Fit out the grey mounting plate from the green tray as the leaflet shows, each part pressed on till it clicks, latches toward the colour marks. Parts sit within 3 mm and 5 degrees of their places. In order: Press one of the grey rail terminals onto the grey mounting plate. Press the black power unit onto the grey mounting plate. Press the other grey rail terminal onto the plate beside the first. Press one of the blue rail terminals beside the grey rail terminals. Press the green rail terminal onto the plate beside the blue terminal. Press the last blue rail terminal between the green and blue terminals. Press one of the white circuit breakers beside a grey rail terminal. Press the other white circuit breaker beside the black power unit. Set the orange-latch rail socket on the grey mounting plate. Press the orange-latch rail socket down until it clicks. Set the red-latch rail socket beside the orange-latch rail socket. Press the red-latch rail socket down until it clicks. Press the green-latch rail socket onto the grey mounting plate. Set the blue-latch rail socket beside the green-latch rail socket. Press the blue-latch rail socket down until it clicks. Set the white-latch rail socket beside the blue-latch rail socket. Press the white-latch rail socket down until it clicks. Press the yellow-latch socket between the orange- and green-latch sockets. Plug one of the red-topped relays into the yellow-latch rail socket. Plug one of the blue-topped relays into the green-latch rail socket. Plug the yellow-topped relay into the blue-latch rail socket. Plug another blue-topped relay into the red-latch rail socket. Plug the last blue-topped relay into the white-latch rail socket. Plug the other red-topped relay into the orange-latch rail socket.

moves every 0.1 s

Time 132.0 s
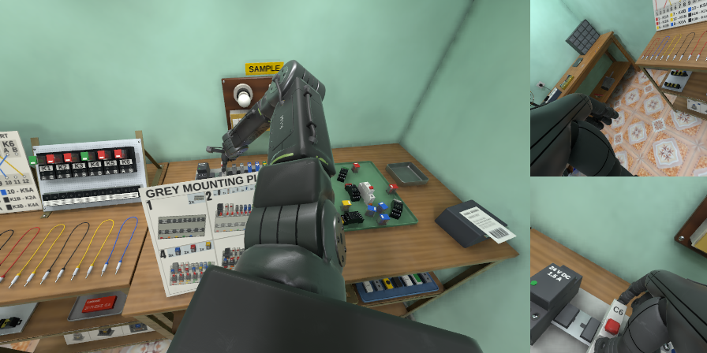C542 R462633409473596495488502599025t515513605i515564605m506537553r492535547l482535543e519539356 L376559195500600500597500474081t513510603i518411604m503410605r489410602l476412586e438521125 E425543

R501501501500500500500
R501500500
R500501500499500500500
R501502500
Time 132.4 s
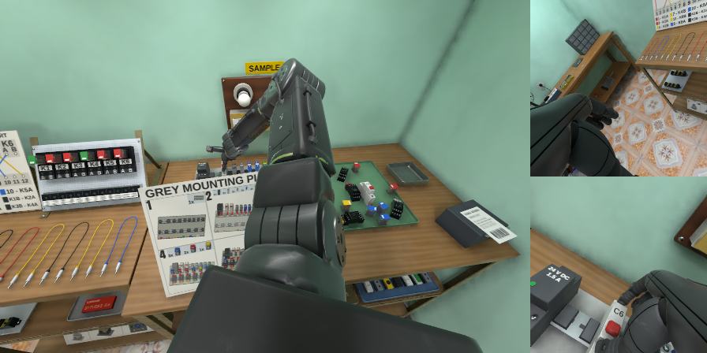C542 R462633409473596495488501599026t514512604i514564605m506537553r492536547l482535543e519538355 L376559195500600500597500474081t513510603i518411604m503410605r489410602l476412586e438521124 E425543

hold
hold
R502502499t501525494i501478494
R502501499t500511499i500490499
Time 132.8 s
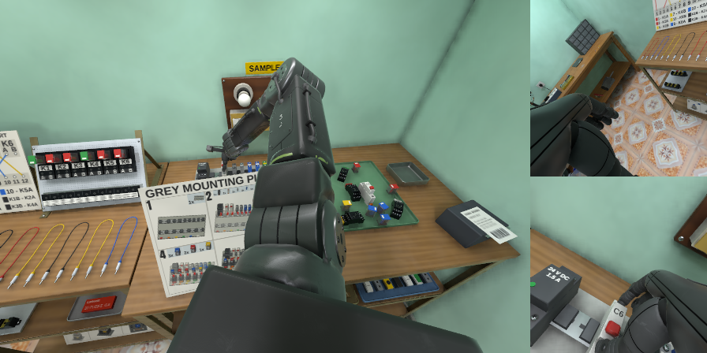C542 R462632409473596495488502599026t513512604i514564605m506537553r492536547l482535543e519538355 L376559195500600500597500474081t513510603i518411604m503410605r489410602l476412586e439521124 E425543

R501500499t500499500i501500500
R502499499t500499500i501501500
R502493498t500499500i500501500
R502486498t500498500i500502500
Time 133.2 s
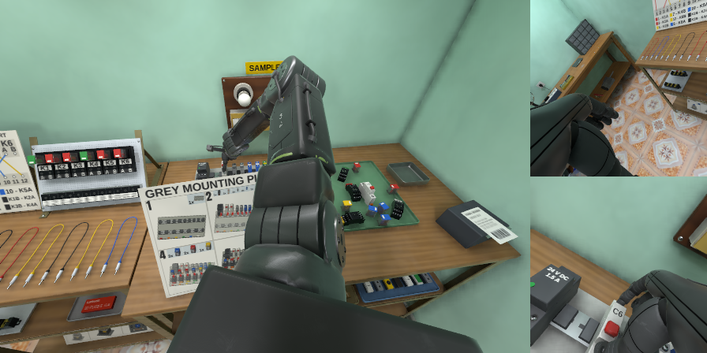C542 R463632408473596494488502599030t513510605i514566605m506537553r492536547l482535543e519537354 L376559195500600500597500474081t513510603i518411604m503410605r489410602l476412586e439521124 E425543

R508478497t500496500i500504500
R516473495t500493500i500509500m500499504r500500503l500499503 L501500498
R532472492t499495500i499507500m500499506
R546475490i499504500m500499506r500497504l501498503
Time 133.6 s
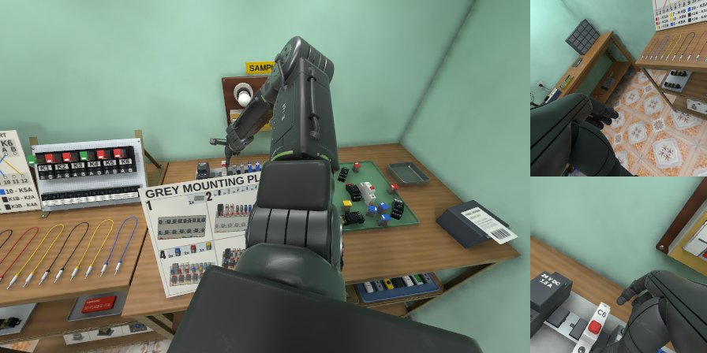C542 R468624407473596495488502599039t513504605i514574605m506536558r492536550l482534546e521529352 L377559195500600500597500474081t513510603i518411604m503410605r489410602l476412586e439521124 E425543

R559481487500499501500t499500500m500500505r500498505l501498503
R567486485r500500503
R571492483m500501502r500501503
R573495483500499501500r500500502l500500501
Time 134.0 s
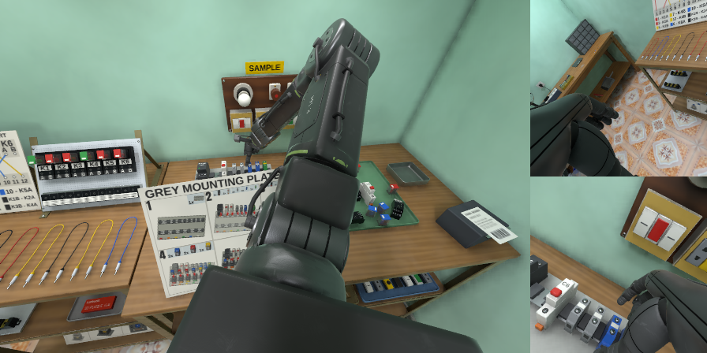C542 R486619404472596495487501599039t512504605i513574605m506536561r492535553l482532548e536522346 L376559195500600500597500474081t513510603i518411604m503410605r489410602l476412586e439521124 E425543

R573498483m500500501
R573500482499499501500
R573501482499499501500l500501501
R572501482
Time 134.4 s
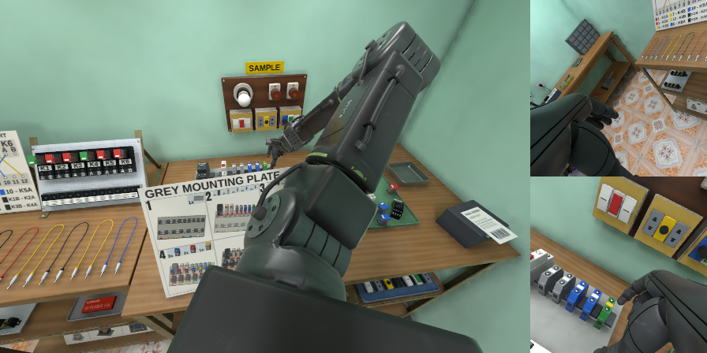C542 R511619398470595495486501599039t512504605i513574605m505536562r492534555l482532549e554522336 L376559195500600500597500474081t513510603i518411604m503410605r489410602l476412586e438521124 E425543

R572501483500499501500
R572501483500499501500
R572500483500499502500
R572500482
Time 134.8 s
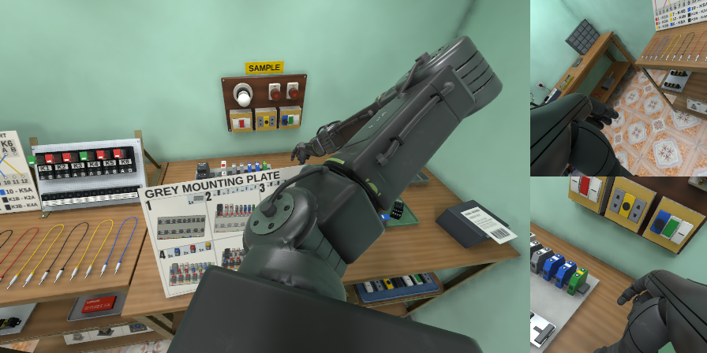C542 R531619394469595495485501599039t512504605i513574605m506536562r492534555l482533550e568525324 L376559195500600500597500474081t513510603i518411604m503410605r489410602l476412586e438521124 E425543

R571500483e529510465
R572500483500499501500
R572500483
R572501483499499501500
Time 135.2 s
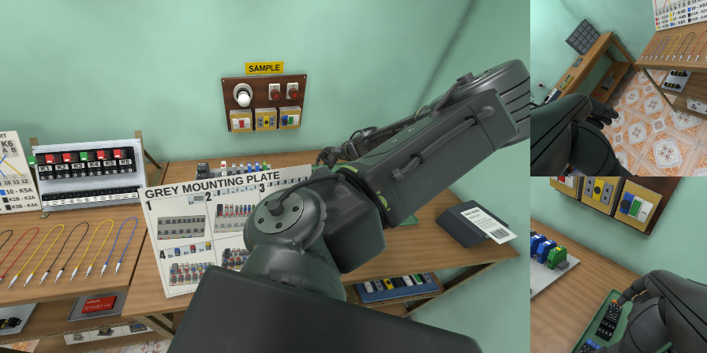C542 R557619388467594495484500599039t512504605i513574605m506536562r492534555l482533550e577529313 L376559195500600500597500474081t513510603i518411604m503410605r489410602l476412586e438521124 E425543

R571501483499499501500e511510484
R571501484500499501500e508512492
R570501485500499501500e506514495
R569502485501499501500e507521498
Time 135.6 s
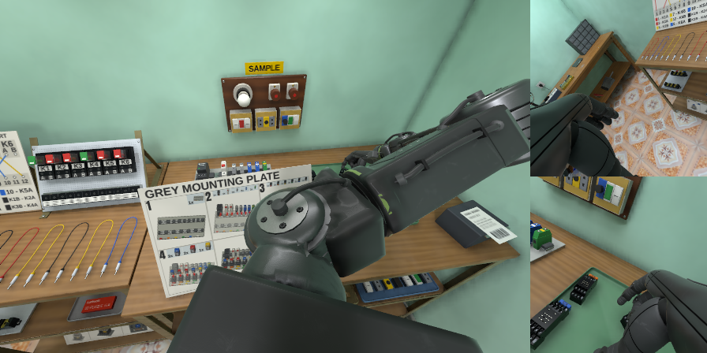C542 R580620383466594494483500598039t512504605i513574605m506536562r492534555l482533550e580533309 L376559195500600500597500474081t513510603i518411604m503410605r489410602l476412586e438521124 E425543

R564504486500499501500e506526499
R557506487
R542510490
R527513493
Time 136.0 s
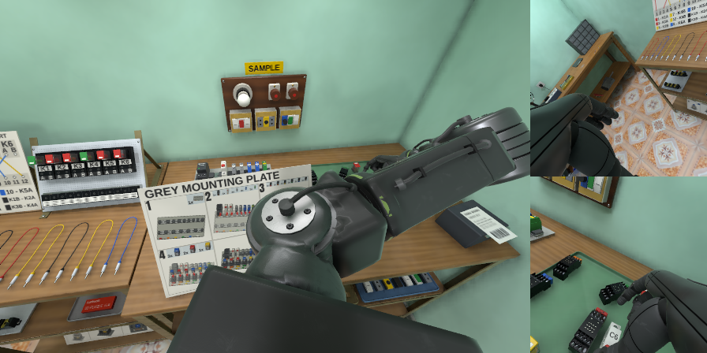C542 R597622379464593494482500598039t512504605i513574605m506536562r492534555l482533550e582542309 L376559195500600500597500474081t513510603i518411604m503410605r489410602l476412586e438521124 E425543

R513511497
R505507499
hold
hold
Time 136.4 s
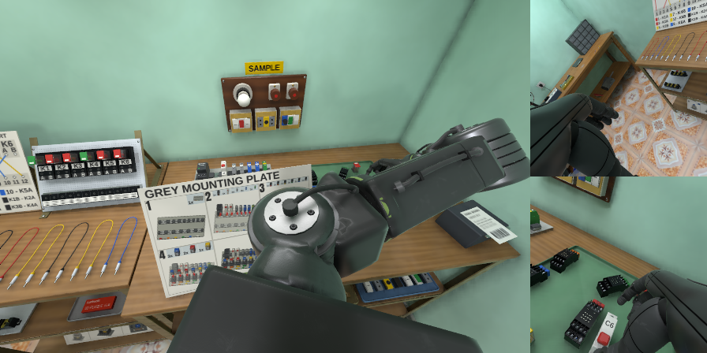C542 R599624378465593493482500598039t512504605i513574605m506536562r492534555l482533550e582546309 L376559195500600500597500474081t513510603i518411604m503410605r489410602l476412586e438521124 E425543

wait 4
R499500500
hold
hold
hold
R499504500
R498510501500499500500
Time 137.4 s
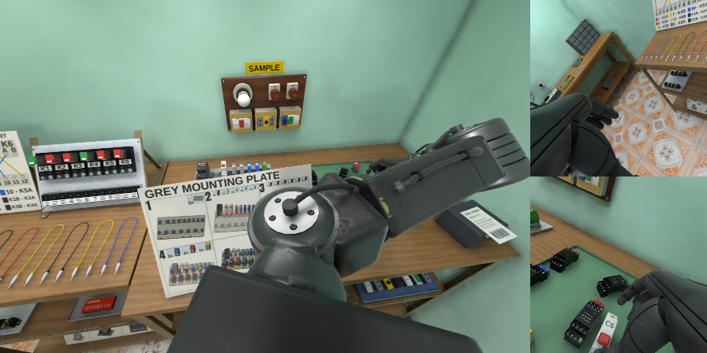C542 R599625378465593493482500598039t512504605i513574605m506536562r492534555l482533550e582546309 L376559195500600500597500474081t513510603i518411604m503410605r489410602l476412586e438521124 E425543

R498517501
R498521501
R499522500
R499519500
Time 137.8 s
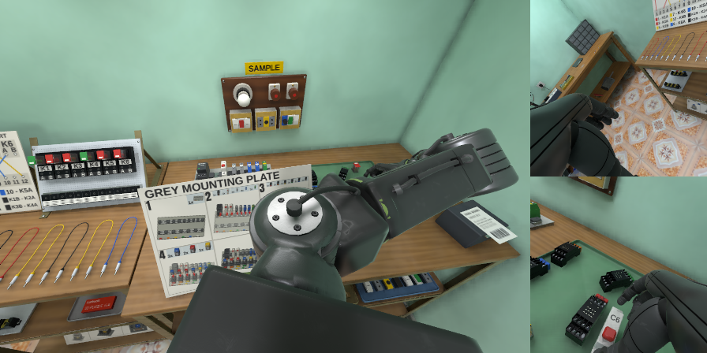C542 R598631379465593493481500598039t512504605i513574605m506536562r492534555l482533550e582551311 L376559195500600500597500474081t513510603i518411604m503410605r489410602l476412586e438521124 E425543

hold
R500505499
hold
R500500499
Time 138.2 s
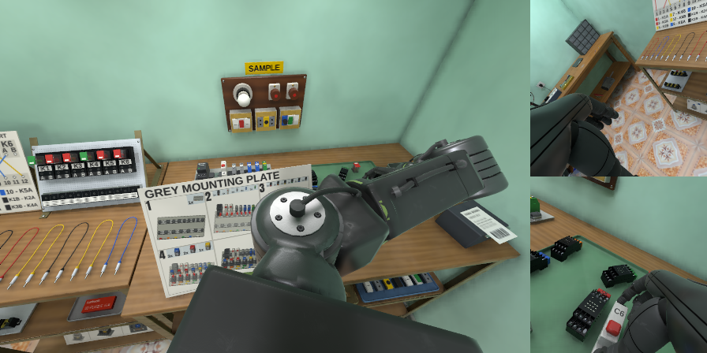C542 R598634379465593493481500598039t512504605i513574605m506536562r492534555l482533550e582554311 L376559195500600500597500474081t513510603i518411604m503410605r489410602l476412586e438521124 E425543

hold
hold
Rt500504500i499495500
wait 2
Rt500503500i500495500
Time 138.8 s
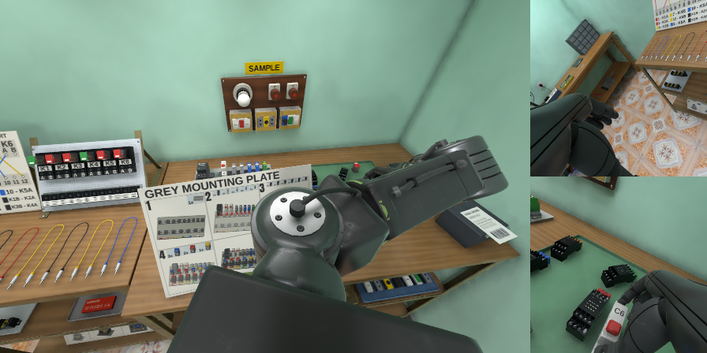C542 R598634379465593493481500598033t512508605i512570605m506536562r492534555l482533550e582554311 L376559195500600500597500474081t513510603i518411604m503410605r489410602l476412586e438521124 E425543

Rt500503500
Rt500503500i500495500
Rt500504500i500495500
Rt500504500i500499500
Rt501505499i501495499
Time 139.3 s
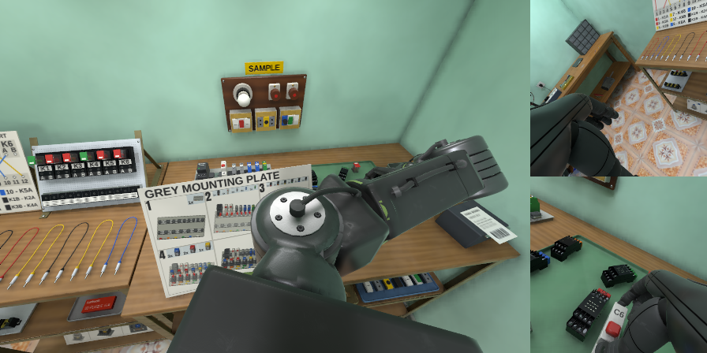C542 R598634379465593493481500598028t512510605i512566606m506536562r492534555l482533550e582554311 L376559195500600500597500474081t513510603i518411604m503410605r489410602l476412586e438521124 E425543

Rt501515498i502484497m500500498r500500498l500500499
Rt502524495i503474493m500500497l500500498
Rt502527494i503473492r500500498l501500498
R500496499t502529493i504473492m500500497r500500498l501501498
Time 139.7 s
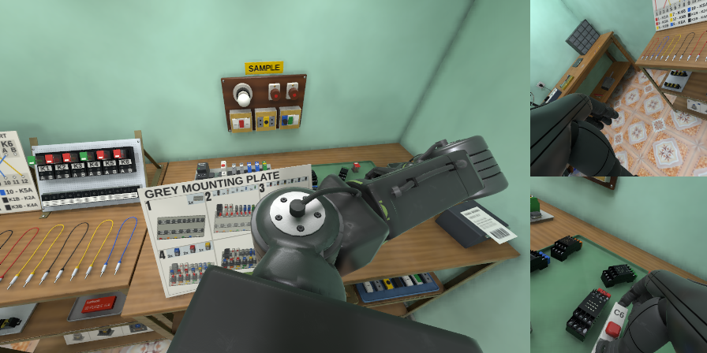C542 R598634379465593493481500598026t513512604i512563605m506537560r492534553l482533548e582554311 L376559195500600500597500474081t513510603i518411604m503410605r489410602l476412586e438521124 E425543

R500490499m500500497r500500498l501501498
R500481499r499500498l500500498
R500471500m500500497r499500498l500500498
R499460500
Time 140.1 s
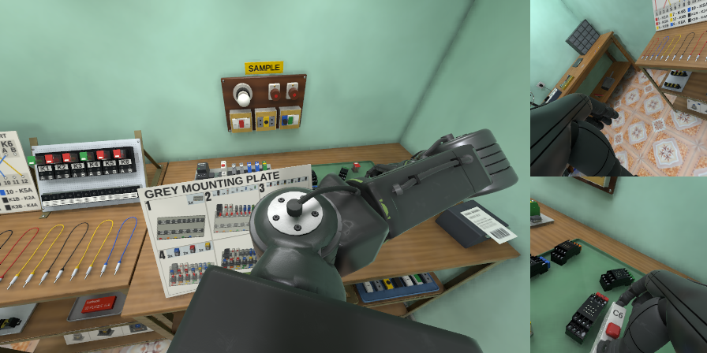C542 R598629379465593493481500598025t511512604i514563605m506537556r492534551l482533546e582550310 L376559195500600500597500474081t513510603i518411604m503410605r489410602l476412586e438521124 E425543

R497450500501500501500t504528493m500500498r500500498l500500498
R490442501500500502500m500500498r500501498
R481438503500500504500e490447497
R468444506499500507500e485449503
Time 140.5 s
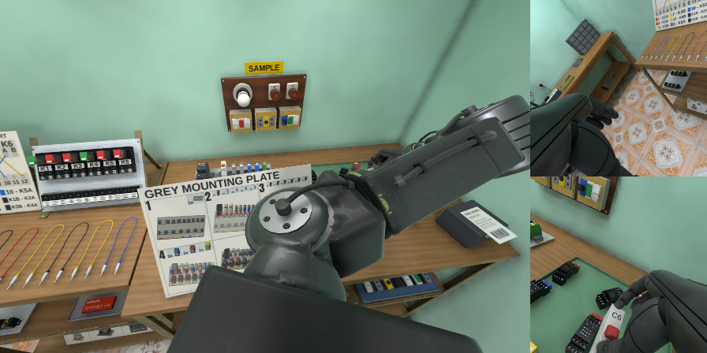C542 R596612379464593493481500598025t512512604i514563605m506537554r491535549l482534544e581536308 L376559195500600500597500474081t513510603i518411604m503410605r489410602l476412586e438521124 E425543

R454456509498501510500t505528493m500501499r500501498l500501499e483455505
R442472511498501512500e484466506
R435485512498501513500e485475509
R432494513498501513500e484481513
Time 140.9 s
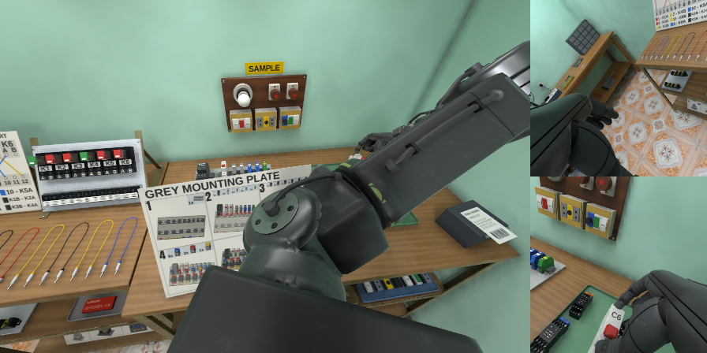C542 R580601383454589492482500598026t513512605i514563605m506538553r492536547l482534543e576523310 L376559195500600500597500474081t513510603i518411604m503410605r489410602l476412586e438521124 E425543

R430498513498501512500e487487513
R430500513498501511500
R429501513498500510500
R430500512499500508500
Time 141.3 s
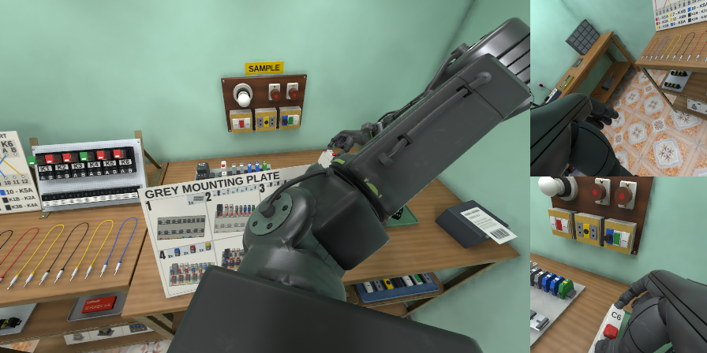C542 R557601387444582490483500599026t514512605i514563605m506538553r492536547l482534543e572519314 L376559195500600500597500474081t513510603i518411604m503410605r489410602l476412586e438521124 E425543

R430500512499501507500
R429499512
R429499513500501504500
R429499513
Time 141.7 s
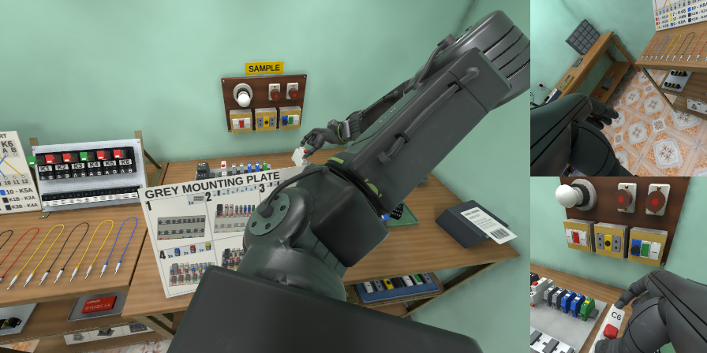C542 R534601391439579490484500599026t514512605i514563605m506538553r492536547l482534543e569518319 L376559195500600500597500474081t513510603i518411604m503410605r489410602l476412586e438521124 E425543

R429499513500501501500
R429499512500501499500
R430498512501501497500
R429498512501501496500
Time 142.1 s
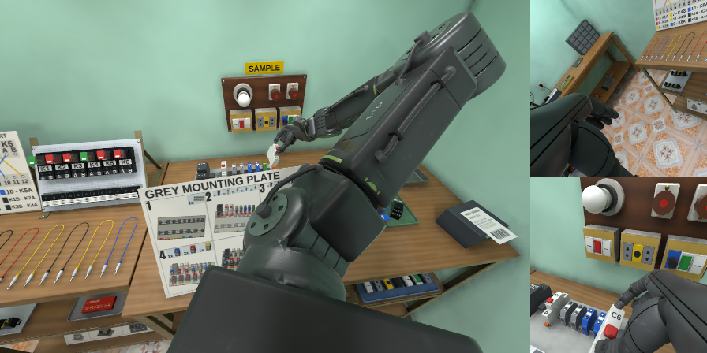C542 R511601396440579490485500599026t514512605i514563605m506538553r492536547l482534543e564519325 L376559195500600500597500474081t513510603i518411604m503410605r489410602l476412586e438521124 E425543

R429498512502501494500
R428498512502501493500
R429497513502501491500
R429497513502501490500
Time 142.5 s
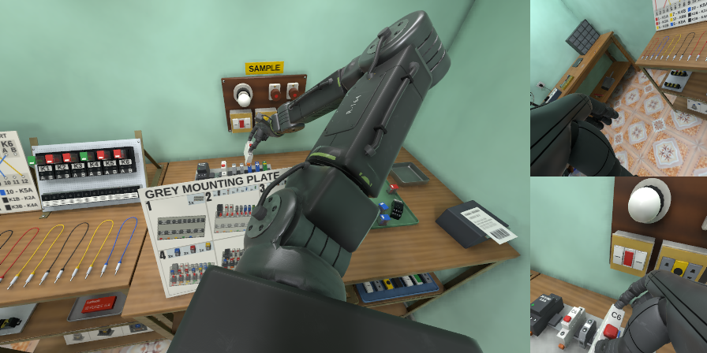C542 R488601400446584492486500599026t514512605i514563605m506538553r492536547l482534543e553519335 L376559195500600500597500474081t513510603i518411604m503410605r489410602l476412586e438521124 E425543

R429497513502501489500e434489529
R428502512502501489500e427491526
R429508512502501489500
R438523509502501490500
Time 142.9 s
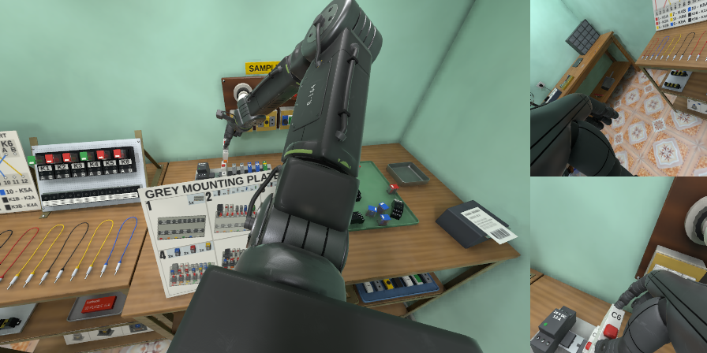C542 R466601405457590494486501599026t514512605i514563605m506538553r492536547l482534543e530515344 L376559195500600500597500474081t513510603i518411604m503410605r489410602l476412586e439521124 E425543

R452539507502501492500t504528493r500501500l500501500
R470551505501501495500e482553525
R486554504e499559521
R497549503e505555516
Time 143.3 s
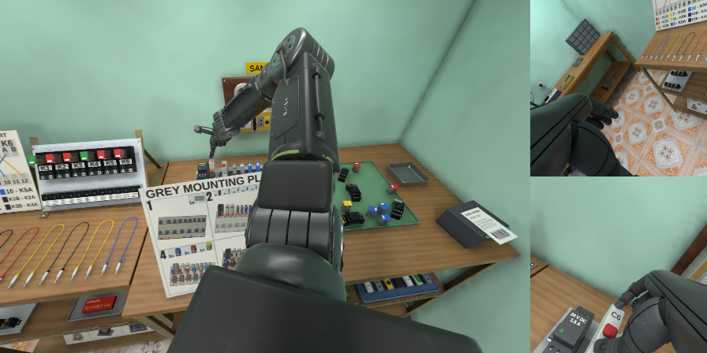C542 R454614406465593494487501599026t515512605i514563605m506538553r492536547l481535543e520528352 L377559195500600500597500474081t513510603i518411604m503410605r489410602l476412586e439521124 E425543

R501540501
R501527500
R501515500
hold
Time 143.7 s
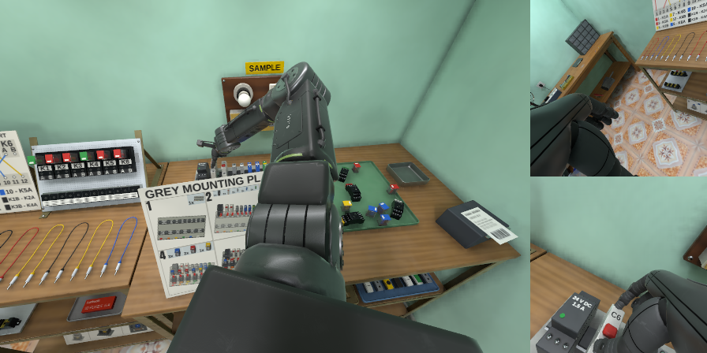C542 R453627407465593495487501599026t515512605i514563605m506538553r492536547l481535543e523540354 L376559195500600500597500474081t513510603i518411604m503410605r489410602l476412586e439521123 E425543

hold
hold
hold
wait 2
R501498498
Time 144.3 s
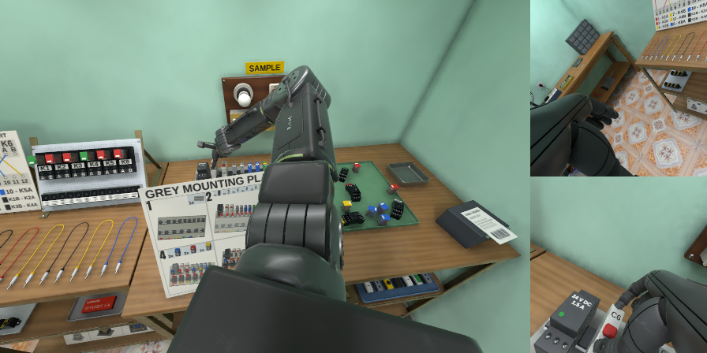C542 R453628407464593495488500599026t515512605i514563605m506538553r492536547l481535543e523541354 L376559195500600500597500474081t513510603i518411604m503410605r489410602l476412586e439521124 E425543

hold
Rt501529493
R502498498
hold
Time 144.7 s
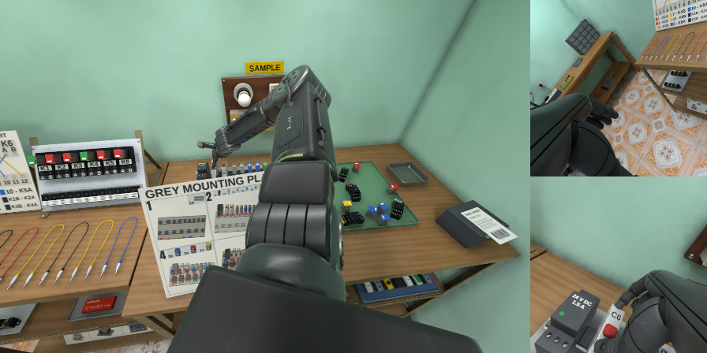C542 R453627407464593495487500599026t514512605i514563605m506538553r492536547l481535543e523541354 L376559195500600500597500474081t513510603i518411604m503410605r489410602l476412586e439521124 E425543

hold
hold
R501498499501500499500
R501498500502499496500
R501499500502499494500
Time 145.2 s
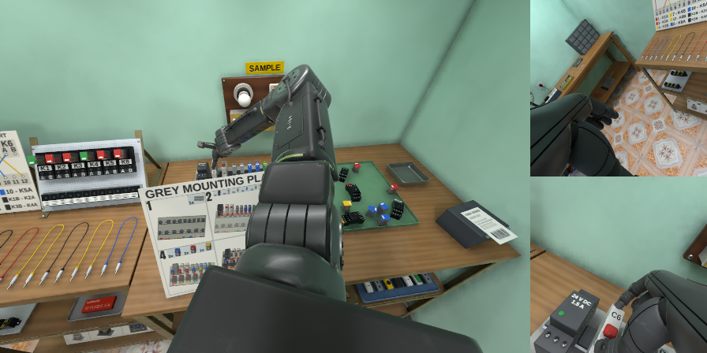C542 R453627407466594496487500599026t514512605i514563605m506538553r492536547l481535543e523541354 L376559195500600500597500474081t513510603i518411604m503410605r489410602l476412586e439521124 E425543

R501499500502499494500
R501500499
R501502499501499498500
R501504499
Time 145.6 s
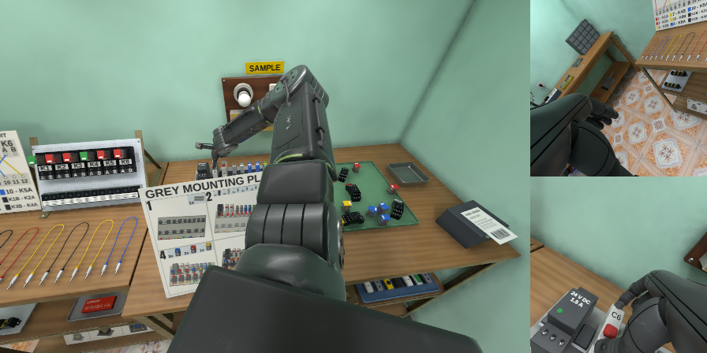C542 R454628407471596497486499599026t514512605i514563605m506538553r492536547l481535543e522541354 L376559195500600500597500474081t513510603i518411604m503410605r489410602l476412586e439521124 E425543

R501505499
R501506499
R501506498
R501507498
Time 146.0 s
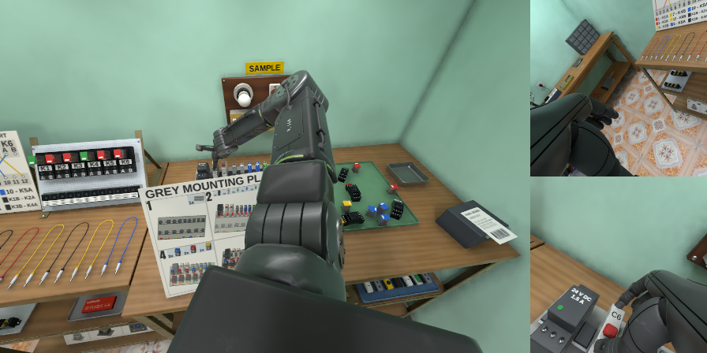C542 R453630408471596497486499599026t515512605i514563605m506538553r492536547l481535543e522544355 L376559195500600500597500474081t513510603i518411604m503410605r489410602l476412586e439521124 E425543

R501509499
R502510499
R502512500
R503513499
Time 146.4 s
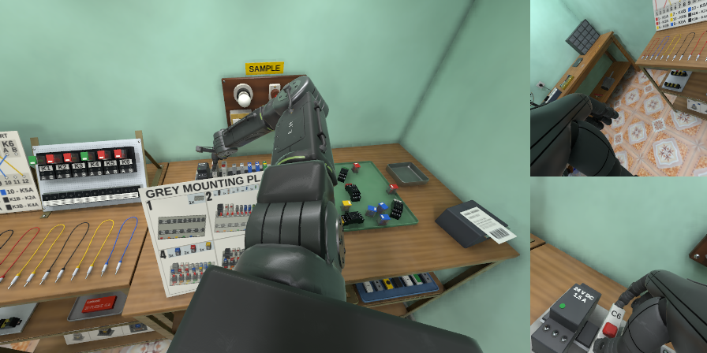C542 R453631408471596497486498599026t516512605i515564605m506538553r492536547l481535543e523547356 L376559195500600500597500474081t513510603i518411604m503410605r489410602l476412586e439522124 E425543

R502514500
R502514499
R503516499t500528492i502472491
R501501502500500500500
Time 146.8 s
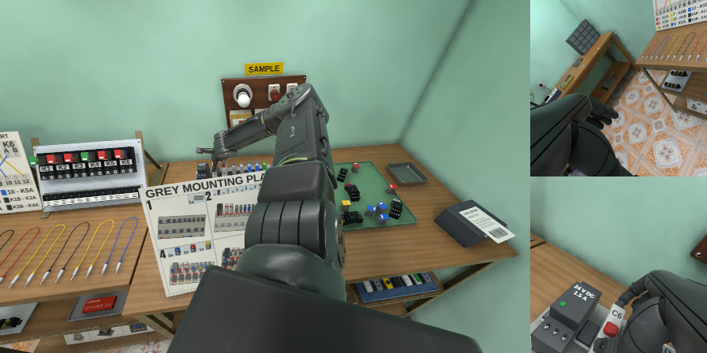C542 R452632409470595498486498599026t516513605i515564605m506538553r492536547l481535543e524550356 L376559195500600500597500474081t513510603i518411604m503410605r489410602l476412586e438522125 E425543

R500500502
hold
hold
Rt500529493i501475492
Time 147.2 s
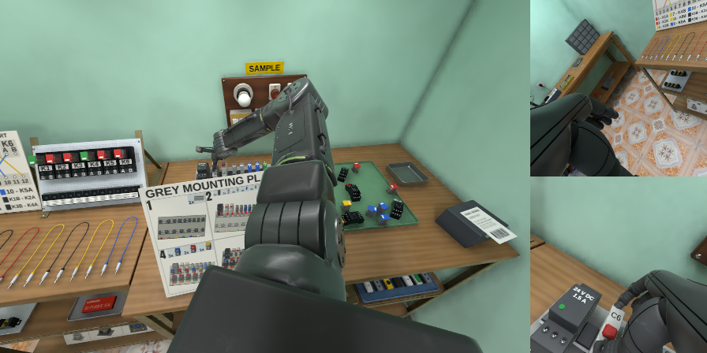C542 R453631408470596498486498599027t515510604i515562605m506538553r492536547l481535543e523547355 L376559195500600500597500474081t513510603i518411604m503410605r489410602l476412586e439521124 E425543

hold
Rt500515498i501487497
R502502500t501500500i502500500
R502501500t501499500i501501500
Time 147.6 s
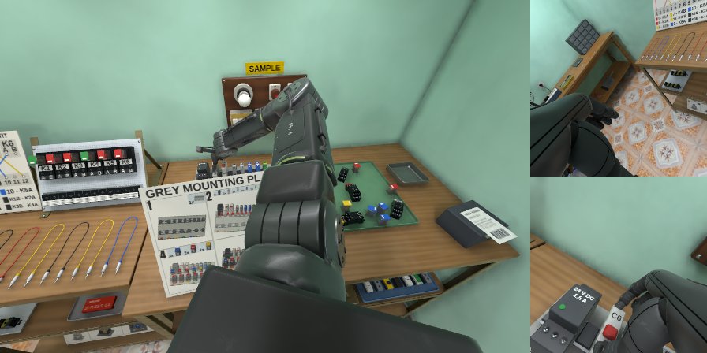C542 R453631408470596498486498599029t515509604i514563605m506538553r492536547l481535543e523547355 L376559195500600500597500474081t513510603i518411604m503410605r489410602l476412586e439521124 E425543

R502499499t500499500i501501500
R501495499t500499500i501502500
R501489499t500498500i501503500
R506485498500502500500t499497500i500506500m500499503r500498502l501498502
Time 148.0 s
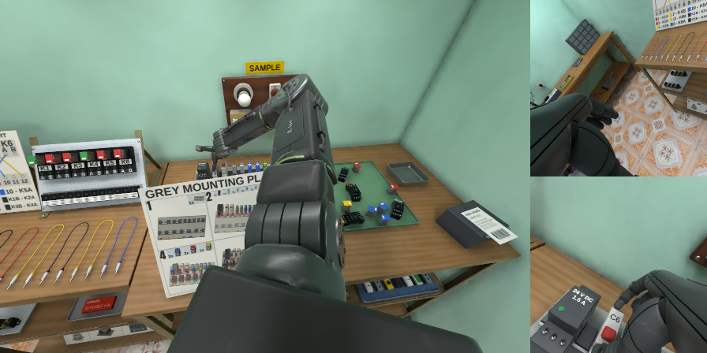C542 R453630408470596498486498599033t515507604i515566605m506538553r492536547l481535543e523545355 L376559195500600500597500474081t513510603i518411604m503410605r489410602l476412586e439521124 E425543

R516485498500506499500t498498500i498505500m500499506r500499503l500499502
R527487497500511498500t498500500i498504500m500499506r500498505l500498505
R537490497500516497500t498502500m500500505r500500504l500500503
R545493497500520496500m500500504r500500502l500500502
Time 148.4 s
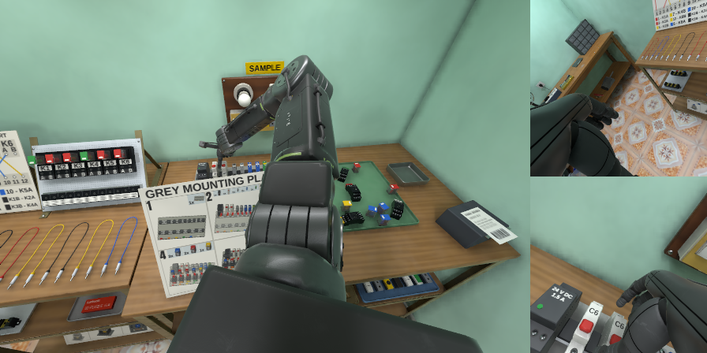C542 R461626408472596501498498600035t513506604i513571605m506536560r492535552l482534547e523537354 L376559195500600500597500474081t513510603i518411604m503410605r489410602l476412586e439521124 E425543

R551495497499522495500r500500502l501500501
R554497497499524495500l500500501
R555498497499525495500r500500502l500500501e500477493
R556499497498525495500l500500501
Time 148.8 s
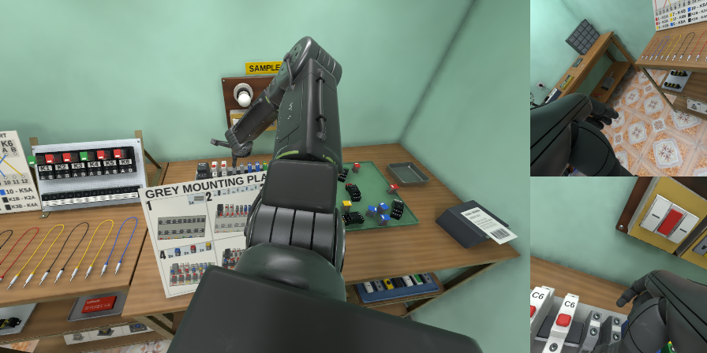C542 R478625407477597507523499597034t513507604i513571605m506536562r492535554l482534548e524529351 L376559195500600500597500474081t513510603i518411604m503410605r489410602l476412586e439521124 E425543

R556499496498525495500r500500501
R556499497498525495500
R555500497498525495500r500499501l500500501
R555500497497525495500
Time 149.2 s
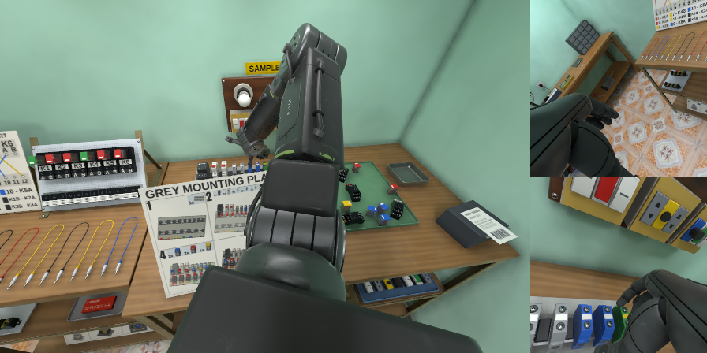C542 R496625407484598510549499587034t513507604i513571605m506536562r492534555l482533549e524524350 L376559195500600500597500474081t513510603i518411604m503410605r489410602l476412586e439521124 E425543

R555500497497525496500
R555500497496525496500l501499501e497492497
R555500497496524496500
R555500497496524496500
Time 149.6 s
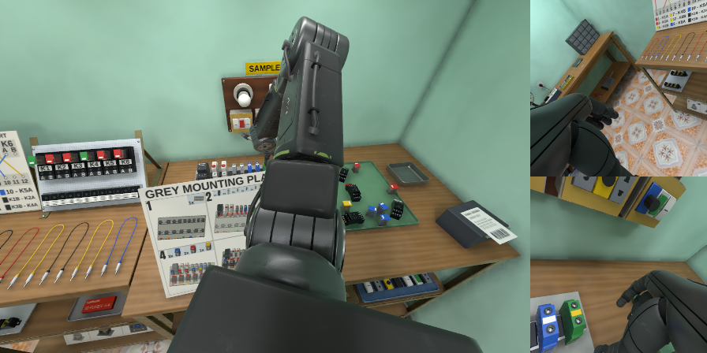C542 R513626406491599509571500571034t513507604i513571605m506536562r492534556l482533550e524521348 L376559195500600500597500474081t513510603i518411604m503410605r489410602l476412586e439521124 E425543

R556500497496524496500
R556500498496525497500
R556501498496525497500
R555503498495525498500
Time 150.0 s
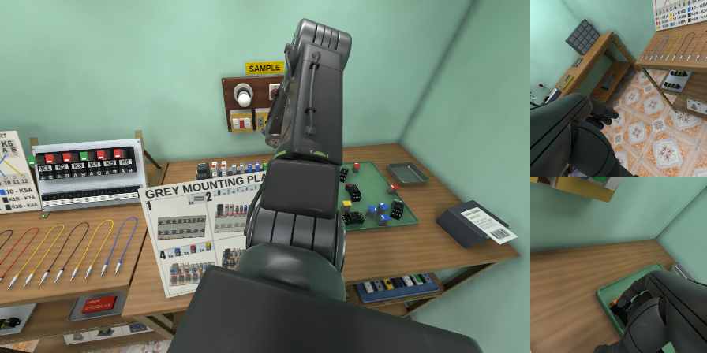C542 R531626405496600507587500549034t513507604i513571605m506536562r492534556l482532550e525521348 L376559195500600500597500474081t513510603i518411604m503410605r489410602l476412586e439521124 E425543

R554506498495524498500
R551509498495523498500
R548512498496521498500
R538516498497517499500
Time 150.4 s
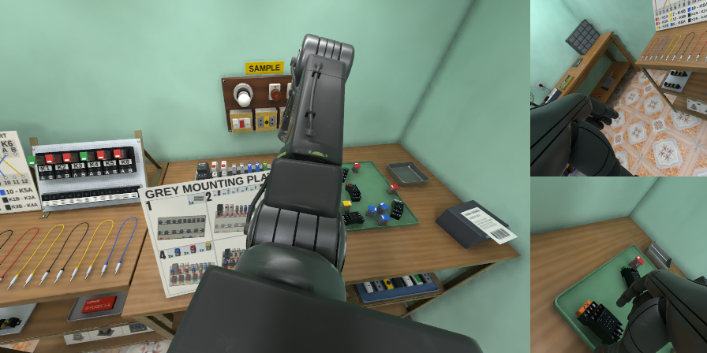C542 R547629405498600502597501525034t513507604i513571605m506536562r492534556l482532550e529526349 L376559195500600500597500474081t513510603i518411604m503410605r489410602l476412586e439521124 E425543

R526520498498511499500
R514518499499506499500
R506512499
hold
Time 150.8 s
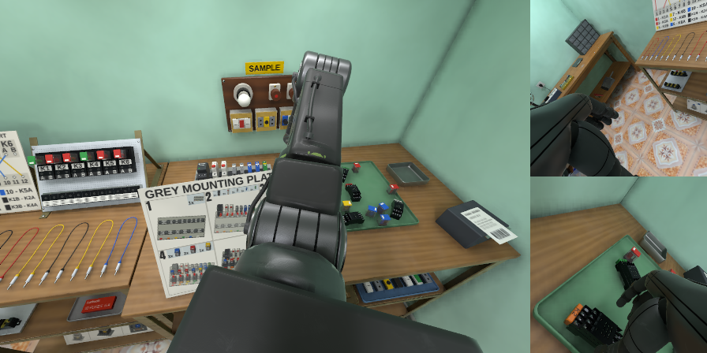C542 R552635404499600500598501518034t513507604i513571605m506536562r492534556l482532550e530532351 L376559195500600500597500474081t513510603i518411604m503410605r489410602l476412586e438521124 E425543

hold
hold
R500503498t500503500i499496500
R499507497t500504500i500496500
R499511497t501513499i501488499m500500499r500500498l500501498
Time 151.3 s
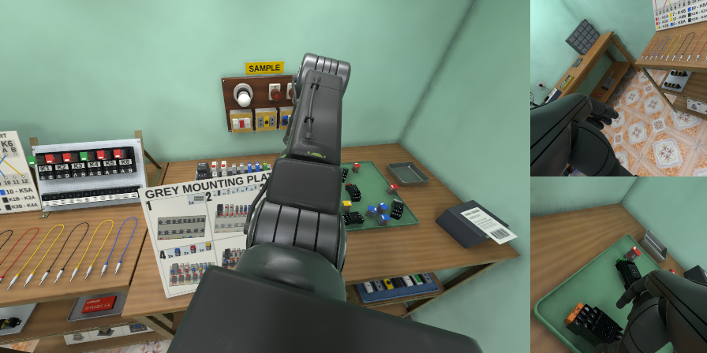C542 R552636404499600500598500518030t513509604i513568605m506536562r492534556l482532550e530534352 L376559195500600500597500474081t513510603i518411604m503410605r489410602l476412586e438521124 E425543

R500513498t500501500i500499500m500500501r500501500l500501500
R500512499t500509499i500491499m500500499r500500499l500500499
R500510499t499497501i499504501m500500501r500500501l500500501
R500506499
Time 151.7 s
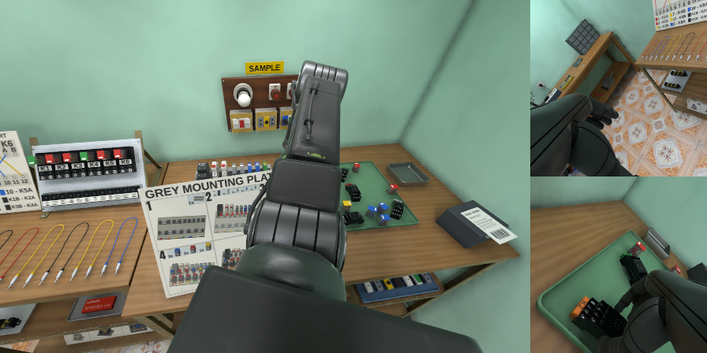C542 R552640404499600500598500518020t513517604i513561605m506536562r492534555l482533549e530537352 L376559195500600500597500474081t513510603i518411604m503410605r489410602l476412586e438521124 E425543

hold
Rt500498500
hold
hold
Rt500506500i500494500
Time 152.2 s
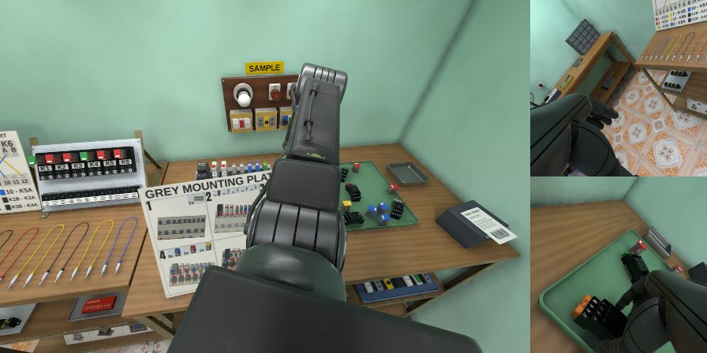C542 R552641404500600500598500518026t512512605i512566606m506536563r492534555l482533550e530538352 L376559195500600500597500474081t513510603i518411604m503410605r489410602l476412586e438521124 E425543

hold
R501499499i500494500
Rt500505500i500493500
Rt500505500i500493500
